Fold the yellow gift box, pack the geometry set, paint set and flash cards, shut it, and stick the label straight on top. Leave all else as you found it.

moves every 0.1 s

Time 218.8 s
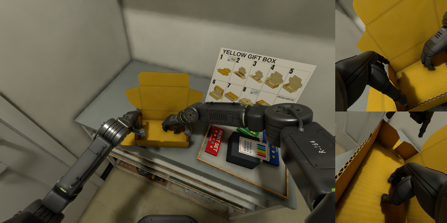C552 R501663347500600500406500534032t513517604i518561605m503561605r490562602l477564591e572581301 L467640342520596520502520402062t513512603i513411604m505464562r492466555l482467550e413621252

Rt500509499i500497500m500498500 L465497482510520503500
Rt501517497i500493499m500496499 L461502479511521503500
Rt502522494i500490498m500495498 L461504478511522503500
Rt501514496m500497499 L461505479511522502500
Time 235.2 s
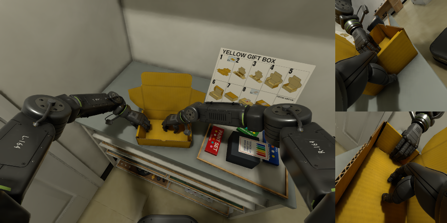C551 R501663349500600500406500534030t512518605i518561605m503561605r490562602l477564591e572582302 L463663351509600498403509521022t514462603i517426605m503427605r490429602l477429592e421577305

Lt506465472
Ri500499500 Lt506465473i500526496r500507499l500502500
Ll500501500
Rt501499500
L499513499t506465472i499525496l500499500
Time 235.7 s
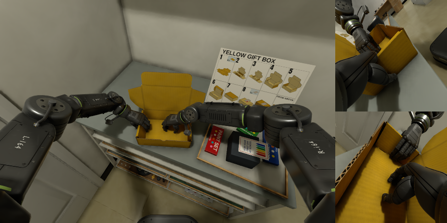C551 R501663349500600501406500534030t512518604i518561605m503561605r490562602l477564591e572582302 L463663352509600499403509521021t514461603i518427606m503429605r490431602l477432592e421577305

Ri499500500
Rt501499500i499500500
Ri500501500
hold
Rt502498501
Rt503498501m501500500
hold
L499511499
Rt503497501 L499508499
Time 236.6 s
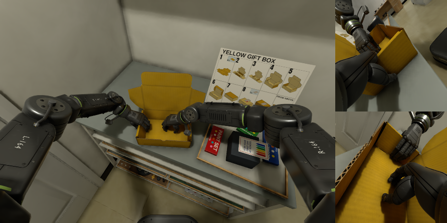C551 R501663349500600501406500534030t512518604i518561605m504561605r490562602l477564591e572582302 L463663352509600499403509521020t514461603i517427605m503429605r490431602l477431592e421577305

L500505499
Ri500501501 L500502499
Ri500501501 L500498499
L500495499
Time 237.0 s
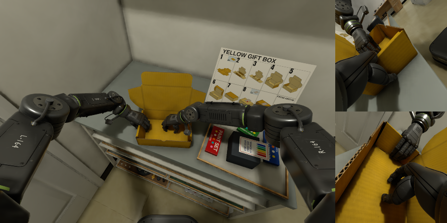C552 R501663348500600500406500534031t513517605i518560605m504561605r490562602l477564591e572582301 L463663350508600498403508521018t514460603i517429606m503431605r490432602l477431592e421576304

L501494499t506464472i500524496m501512498r500506499l500502500
Ri500503501 L501494500500500500500
Lt506463471i500522495m500510497r500505500
Ri499504501 Lt506461471m500509497r500504500l500502500
